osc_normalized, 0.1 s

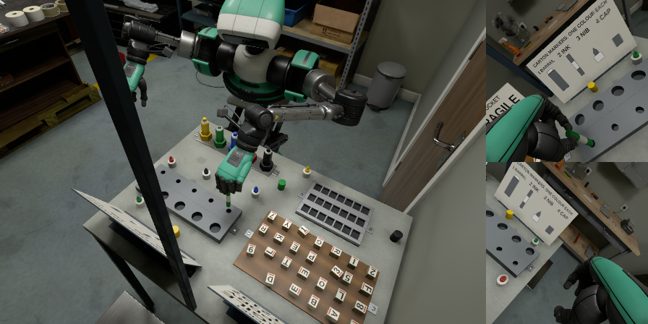R 548 -208 1062, 0 0 -100, 100 0 0, 17, tips 15 24 124, 15 69 125, 6 43 74, -10 40 66, -22 39 60. L 663 176 998, 0 0 -100, -98 18 0, 0, tips 15 -37 124, 16 -60 125, 7 -44 68, -10 -40 61, -21 -40 55. Base. Camera 1084 399 1639, -61 -26 -75, -43 90 3

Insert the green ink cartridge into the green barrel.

[0.000, 0.000, 0.000, 0.000, 0.000, 0.000, 0.65, 0.000, 0.000, 0.000, 0.000, 0.000, 0.000, 0.000, 0.000, 0.000, 0.000, 0.000, 0.000, 0.000, 0.000, 0.000, -0.097, -0.061, 0.066, 0.000, 0.000, 0.000, 0.99, 0.000, 0.000, 0.000, 0.000, 0.000, 0.000, 0.000, 0.000, -0.006, 0.000, 0.000, 0.000, -0.001, -0.004, -0.006, 0.000, 0.000, 0.000]
